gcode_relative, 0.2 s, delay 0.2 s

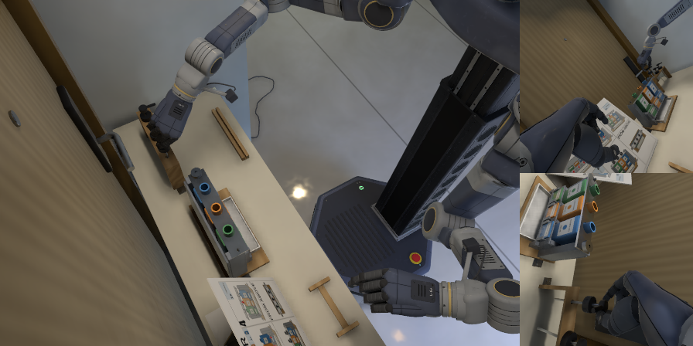R 643 -293 208, 46 -36 -81, 61 79 0, 8, tips 15 31 124, 15 63 125, 7 44 63, -10 41 57, -21 41 52. L 438 263 252, 44 -37 -82, -62 53 -58, 26, tips 15 -18 125, 15 -76 125, 6 -43 74, -10 -40 66, -21 -39 60. Base. Camera 707 345 1058, -23 -44 -87, -87 49 -1

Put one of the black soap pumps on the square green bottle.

T1 G91 G1 X1.5 Y16.3 Z36.1 A0.0 B0.0 C0.0 S0.0
T1 M100 (ring) 0.0 2.4 -1.5
T2 G91 G1 X0.0 Y0.0 Z0.0 A0.0 B0.0 C0.0 S26.3
